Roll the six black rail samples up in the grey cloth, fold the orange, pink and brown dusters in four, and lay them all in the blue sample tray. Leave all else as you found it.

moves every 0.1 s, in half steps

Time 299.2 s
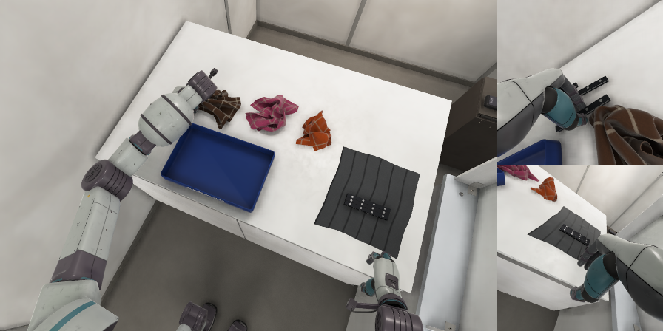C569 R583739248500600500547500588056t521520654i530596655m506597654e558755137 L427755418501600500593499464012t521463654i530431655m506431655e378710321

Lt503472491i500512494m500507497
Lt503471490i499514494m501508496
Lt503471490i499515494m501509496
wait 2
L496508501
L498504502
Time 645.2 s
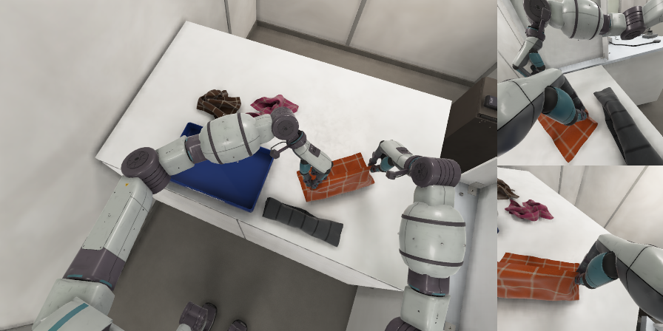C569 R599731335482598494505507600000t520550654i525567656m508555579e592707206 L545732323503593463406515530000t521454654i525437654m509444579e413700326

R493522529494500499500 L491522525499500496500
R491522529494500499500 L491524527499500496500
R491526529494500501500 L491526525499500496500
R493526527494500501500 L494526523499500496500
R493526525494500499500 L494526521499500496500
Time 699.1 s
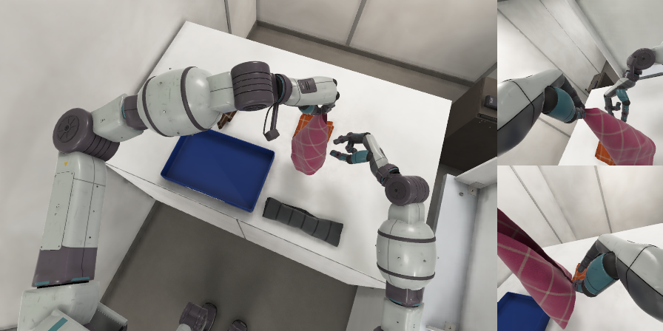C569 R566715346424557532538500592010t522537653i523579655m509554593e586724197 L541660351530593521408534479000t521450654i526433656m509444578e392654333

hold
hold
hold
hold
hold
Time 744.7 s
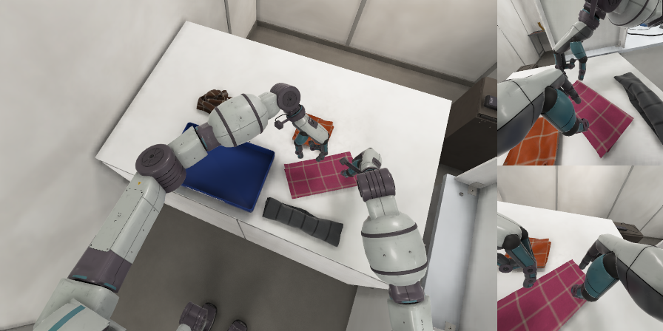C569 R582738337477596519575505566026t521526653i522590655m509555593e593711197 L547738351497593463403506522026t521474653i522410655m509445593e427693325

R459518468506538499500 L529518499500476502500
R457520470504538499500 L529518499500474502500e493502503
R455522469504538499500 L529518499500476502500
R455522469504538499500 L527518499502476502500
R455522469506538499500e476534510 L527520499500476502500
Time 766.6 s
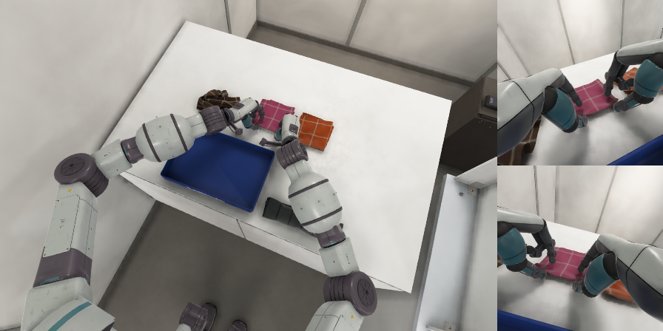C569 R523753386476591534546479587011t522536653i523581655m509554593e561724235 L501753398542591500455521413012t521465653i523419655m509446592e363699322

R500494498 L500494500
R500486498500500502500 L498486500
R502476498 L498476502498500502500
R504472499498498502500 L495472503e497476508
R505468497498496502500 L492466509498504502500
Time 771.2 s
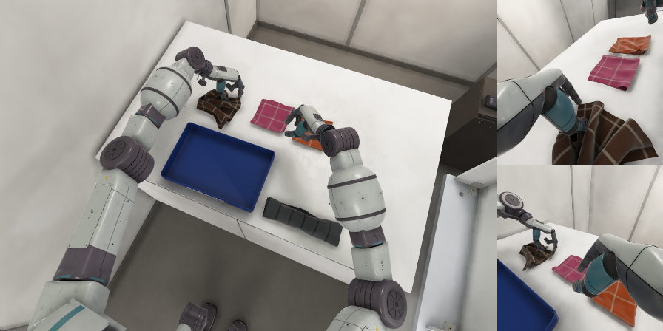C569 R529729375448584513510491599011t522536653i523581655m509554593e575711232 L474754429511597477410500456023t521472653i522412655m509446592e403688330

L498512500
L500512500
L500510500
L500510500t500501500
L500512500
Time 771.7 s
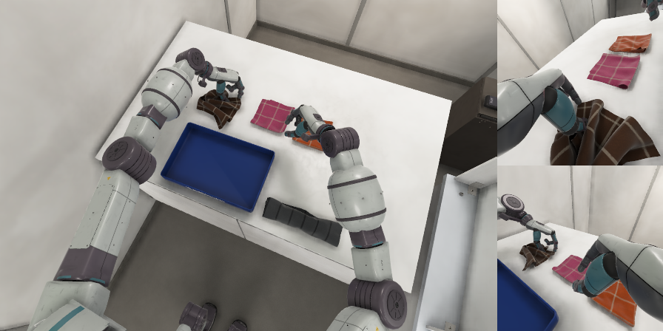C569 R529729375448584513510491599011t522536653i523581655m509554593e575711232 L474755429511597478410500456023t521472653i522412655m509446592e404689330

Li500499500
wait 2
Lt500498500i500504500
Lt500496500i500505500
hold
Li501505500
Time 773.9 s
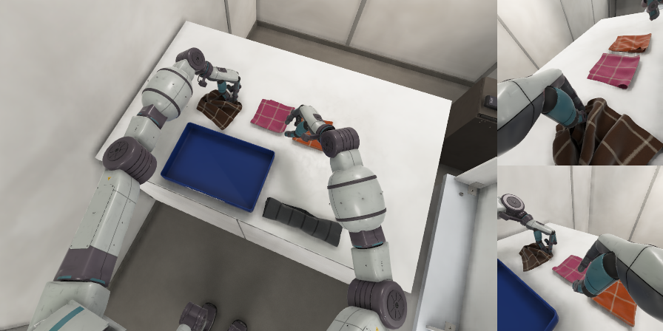C569 R529729375448584513510491599011t522536653i523581655m509554593e575711232 L474755429511597477410500456000t523457654i526438655m509446592e405688330

Lt498494499
Lt499491497i501507498m500500499
Lt500483494i502516494m500500496
Lt501478492i503521491
Li504521491m500500496
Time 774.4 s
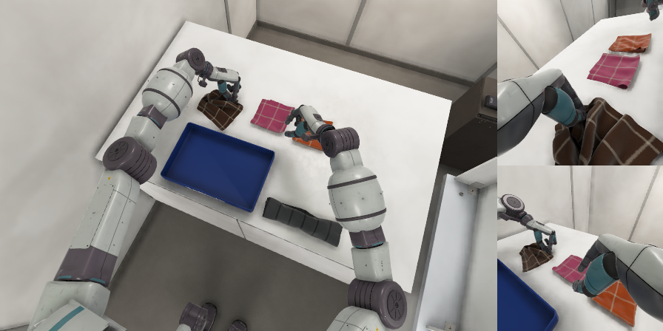C569 R529729375448584513510491599011t522536653i523581655m509554593e575711232 L474755429511597477410500456000t522453653i526439654m509445589e405689330

Lt502478492m500500496
Lm500500496
Lt502478492m500500496
Lm500500496
Lm500500496
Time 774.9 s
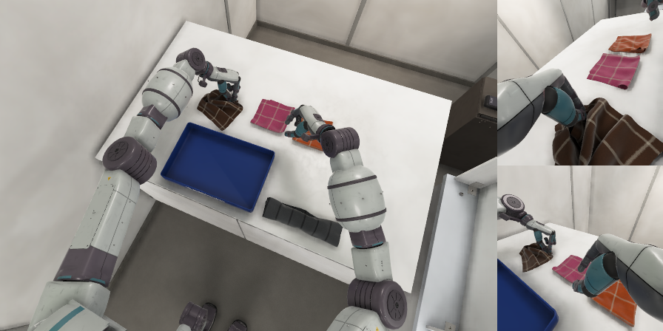C569 R529729375448584513510491599011t522536653i523581655m509554593e575711232 L474755429511597477410500456000t522453653i526440654m509445583e405689330

Lm500500496
Lm500499497
Lm500499498
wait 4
L498510502t502479493i504519492
L498508502t501480493i503518492
L498504502
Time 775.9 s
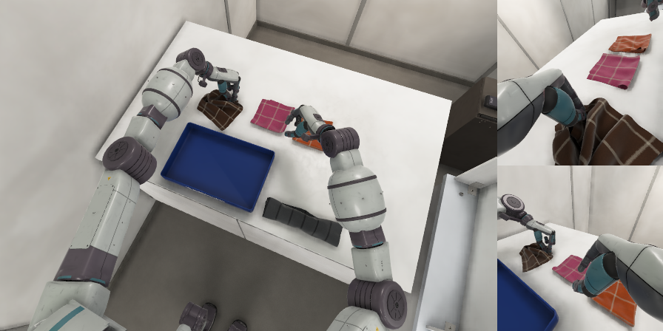C569 R529729375448584513510491599011t522536653i523581655m509554593e575711232 L474755429511597477410500456000t522453653i526440654m509444579e405689330

L498500502t501481494i503517493
L498496502
L500492500
L500486500
L500484500
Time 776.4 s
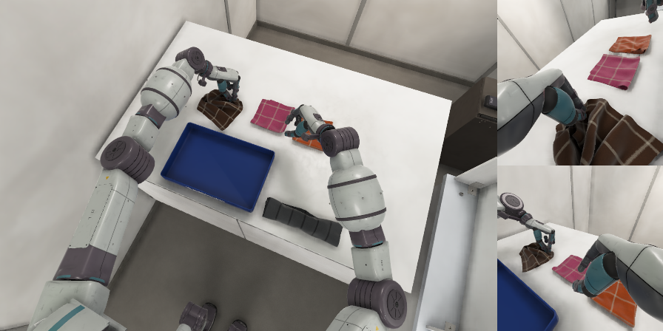C569 R529729375448584513510491599011t522536653i523581655m509554593e575711232 L474754429511597477410500455000t522453654i527439654m509444579e403688330

L500482500
L500484500
L500488500
L500490500
Lt500494498i498501499m500500502
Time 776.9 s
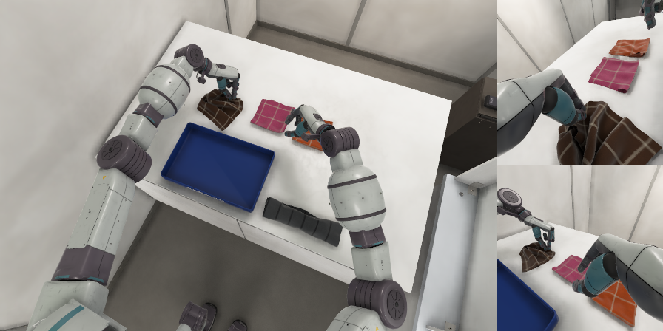C569 R529729375448584513510491599011t522536653i523581655m509554593e575711232 L474750429511597478410500456000t522453654i527439654m509444579e401687330

Lt500496499i499499500m500501504
Lt500498499i499497501m500501506
Lt500498499i500497501m500501507
Lm500500506
Lt500496498i500501499
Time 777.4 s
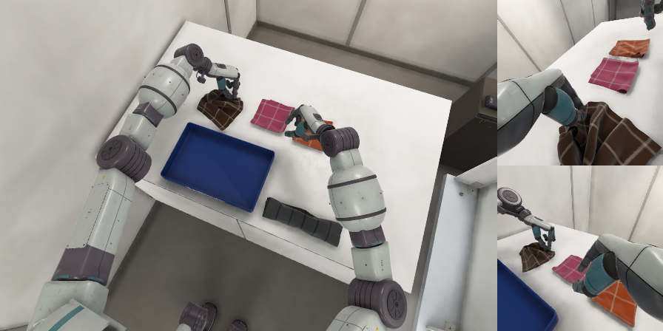C569 R529729375448584513510491599011t522536653i523581655m509554593e575711232 L474750429511597478410500456000t521453653i526436655m509446586e401687330

L500498500t500496499m500500501
L496490499500494500500t500502500i499495501m500500501e467492500
L495480495502484502500t500512500i497482502m500500503e427496501
L490468488504474503500t501518500i497474501m500500504
L489462482506468503500i498480500
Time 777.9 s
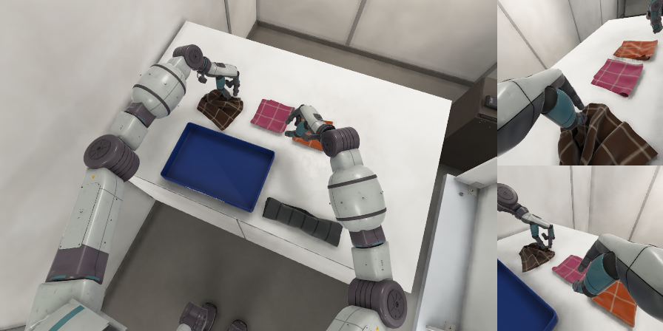C569 R529729375448584513510491599011t522536653i523581655m509554593e575711232 L473746429512597480415499447008t521463653i524424656m509446591e389686330

L485462481506464503500i499487499
L488474479505464505500t500503500i499495499
L488486477503464505500
L490492478502464502500
L488496477502462502500t500499500i500501500e450476493
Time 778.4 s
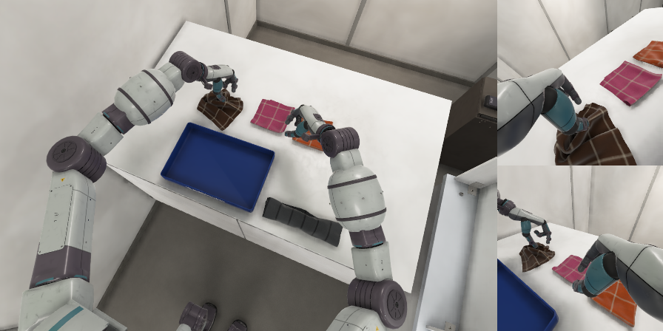C569 R529729375448584513510491599011t522536653i523581655m509554593e575711232 L470740424513598488436499423023t521472653i522412655m509446592e368682328

L488498477501462504500
L488496477503464505500
L488500477501464506500
L488500479501464506500
L490498480501462506500
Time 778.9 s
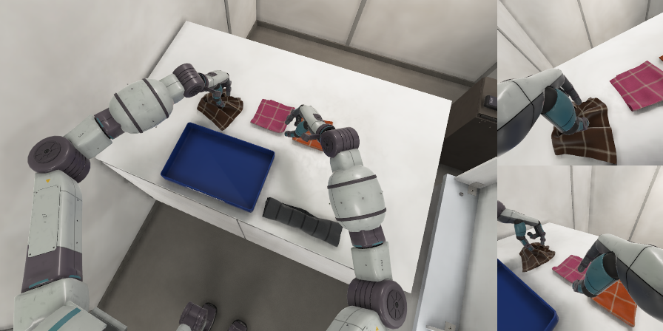C569 R529729375448584513510491599011t522536653i523581655m509554593e575711232 L467740418513599494464498407022t521471653i523413655m509446592e359678327

L490498478503462507500
L488498477503464507500
L488498477501464506500e502490502
L488500479501464506500
L490500480501464506500
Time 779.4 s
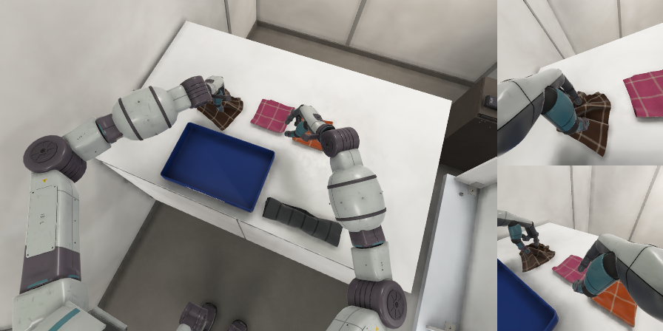C569 R529729375448584513510491599011t522536653i523581655m509554593e575711232 L464739413510600499496500400022t521471653i523413655m509446592e358676326

L490506478501462508500
L492506476501462508500
L493510474499464508500
L493512474499464508500e527502507
L493514474498464510500e531502508
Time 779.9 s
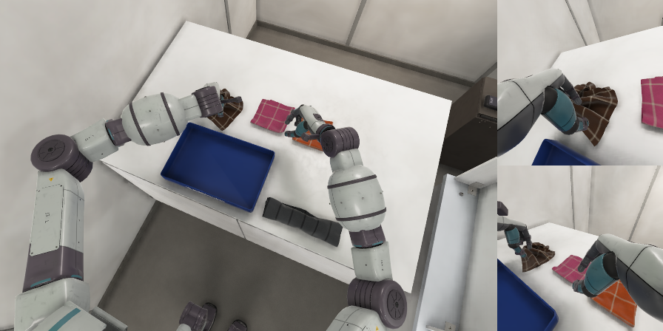C569 R529729375448584513510491599011t522536653i523581655m509554593e575711232 L461741407505600502528501404022t521471653i523413655m509446592e362678328

L493516474498464510500e535504509
L495520475496464509500e539508509
L494522477496466509500e537512507
L498526479497472508500e535512507
L499528486497478506500
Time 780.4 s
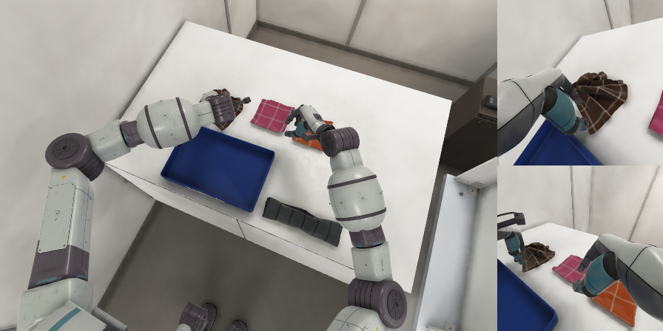C569 R529729375448584513510491599011t522536653i523581655m509554593e575711232 L459745401499600502555502417022t521471653i523413655m509446592e370680329

L500528490497486506500
L499522494497490504500
L498516498498494502500
L500508498
hold
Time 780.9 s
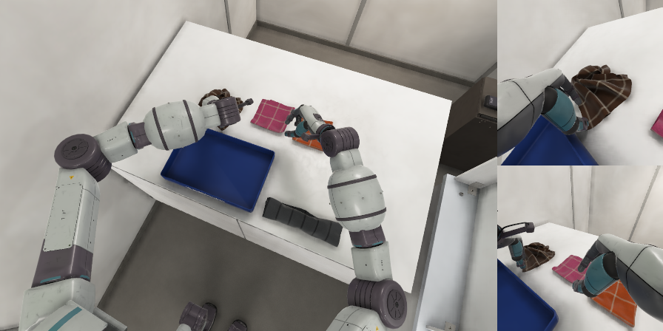C569 R529729375448584513510491599011t522536653i523581655m509554593e575711232 L459750400497600500562502421022t521471653i523413655m509446592e374682329

hold
hold
L500504500
L500508500
L500514498
L500518498
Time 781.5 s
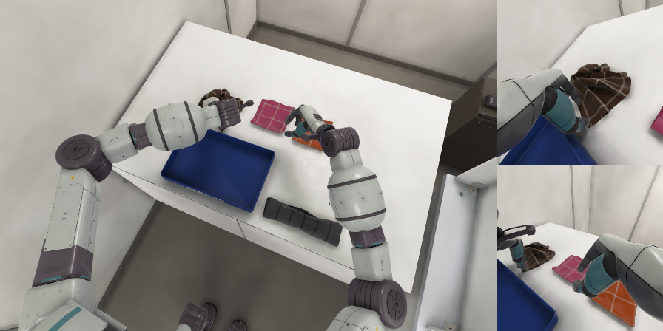C569 R529729375448584513510491599011t522536653i523581655m509554593e575711232 L459752400496600500562502421022t521471653i523413655m509446592e374683329

L500518498
L500514498
L500510500
L500508500
L500508500
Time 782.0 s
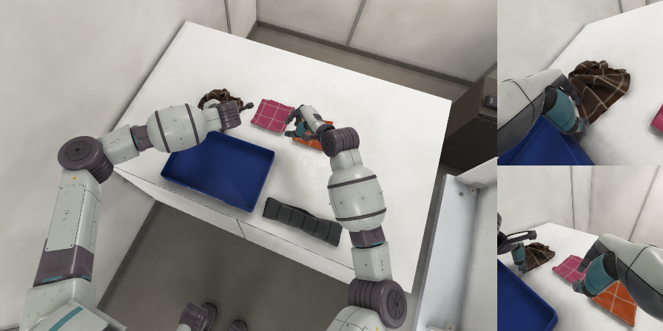C569 R529729375448584513510491599011t522536653i523581655m509554593e575711232 L459755399497600500562502421022t521471653i523413655m509446592e374685329

L500508500
L500510500
L500512500t500501500
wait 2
L497512504t500498500i500504500
L495512505t500496500i500505500
L493512507t501496500
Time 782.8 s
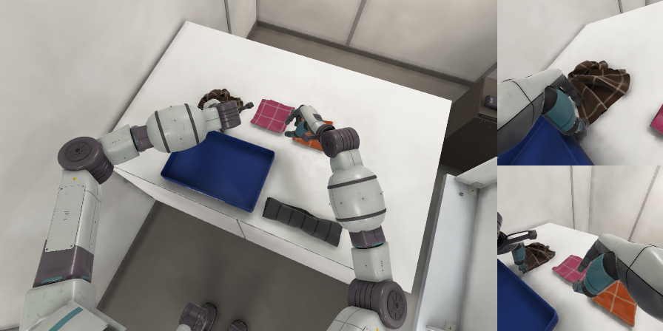C569 R529729375448584513510491599011t522536653i523581655m509554593e575711232 L459755400497600500562502421021t520471653i522415655m509446592e374685329

L493512507t501495500i501505500
L493512507t501495500i501505500
L493512507i501505500
L493512507t501494500i501505500
L493512507t501494500i501505500
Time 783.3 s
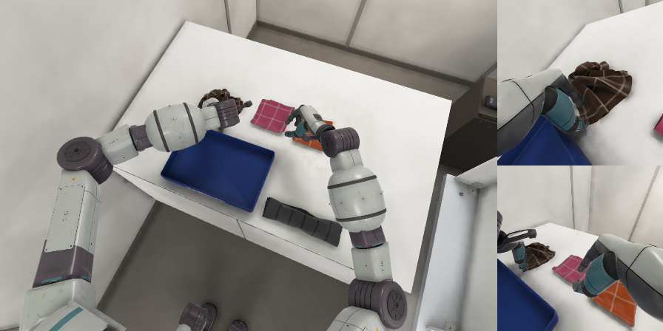C569 R529729375448584513510491599011t522536653i523581655m509554593e575711232 L458755401497600500562501421015t521469654i524422655m509446592e374685329

L492512509t501493499i500505500e500498500
L490512508t501492499i500505500e504496503
L490512508t501492499i500505500
L493512507i500504501
L492512509t500494500i500504500
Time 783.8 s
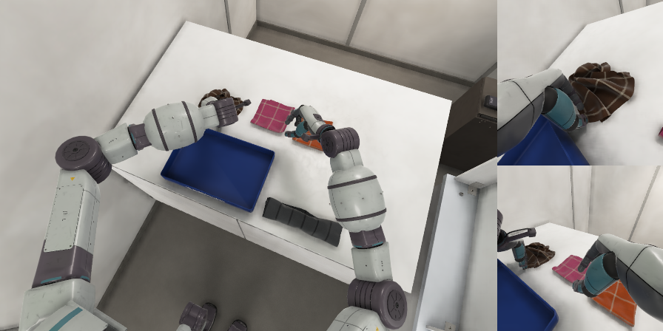C569 R529729375448584513510491599011t522536653i523581655m509554593e575711232 L457755403497600500562501421005t521464653i524431655m509446592e373684329

L492512509t500494500i500504500
Lt500495500i501504500
Lt501492500
Lt501491499i501504499
Lt501490499i500503499
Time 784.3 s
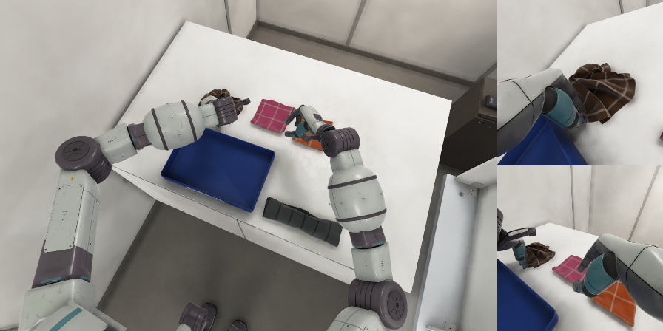C569 R529729375448584513510491599011t522536653i523581655m509554593e575711232 L456755403497600499562501421000t521460655i526437655m509446592e373684329

Lt501489499
hold
Lt501489499
Lt501492498i500499500
Lt502484495i502508497m500500499
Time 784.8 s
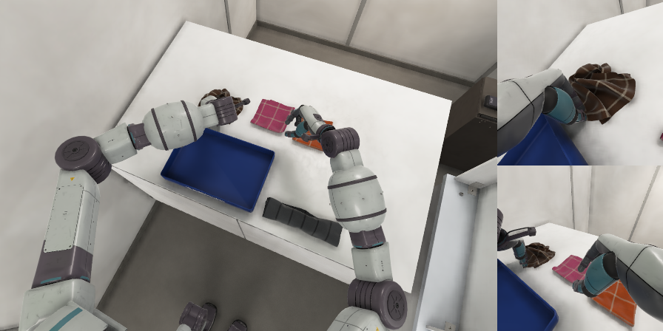C569 R529729375448584513510491599011t522536653i523581655m509554593e575711232 L456755403498600500562501421000t520456655i525436655m509446592e373684329

Lt503477492i503517494m500501496
Lt503472490i504522491
L496512501m500500496
Li504523491m500500496
L496510501m500500496
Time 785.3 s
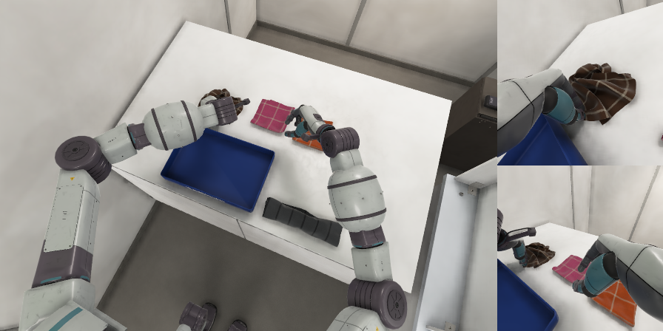C569 R529729375448584513510491599011t522536653i523581655m509554593e575711232 L456755403497600500562502421000t520452654i525435655m509446587e373684329

Lm500500496
L498506502t504477491i503520491m500500496
Lm500500496
L498502500m500500496
L498498500t506477492m500499497
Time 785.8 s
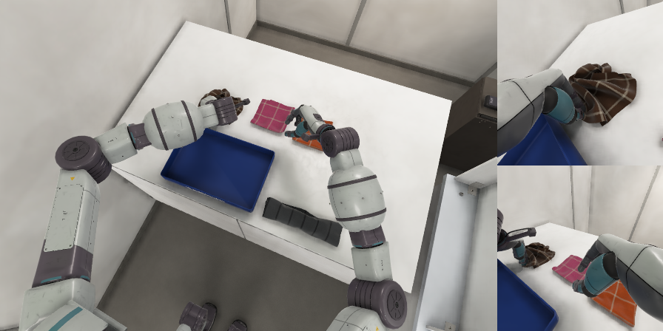C569 R529729375448584513510491599011t522536653i523581655m509554593e575711232 L456755403497600500562502421000t518449653i527439654m509446581e373684329

L498494502
L500492502m500498499
L500488500
L500486500
L500484502500502500500
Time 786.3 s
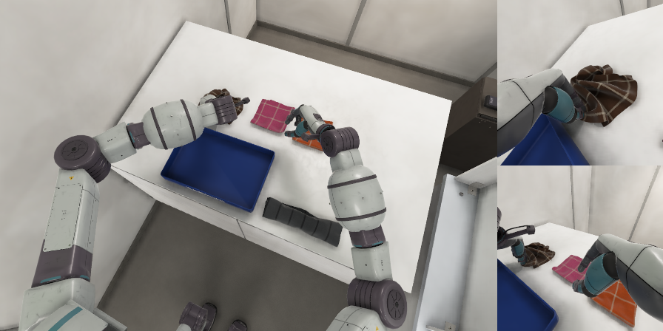C569 R529729375448584513510491599011t522536653i523581655m509554593e575711232 L456753404497600500562502421000t518449653i527438655m509444579e373683329

L502482502500504500500
L502482502500506500500
L502480502
L502482502500504500500
L502482502500504500500t504500500i498497500m500501504
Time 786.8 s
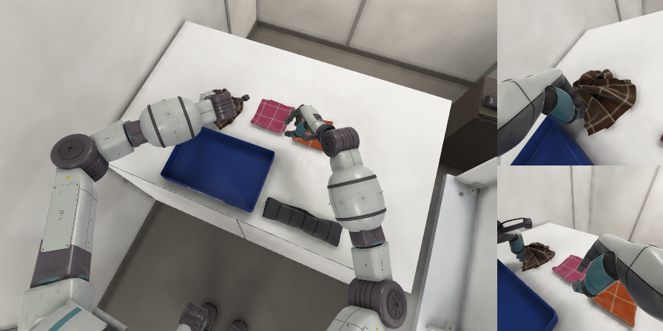C569 R529729375448584513510491599011t522536653i523581655m509554593e575711232 L456748404497600500559502419000t518449653i527438655m509444579e372681329

Li498497501m500502508
L500494500t504495498i500503499m500502509
Lt503496498i501504499m500500502
Lt503497499i501503499m500500499
Lm500500499
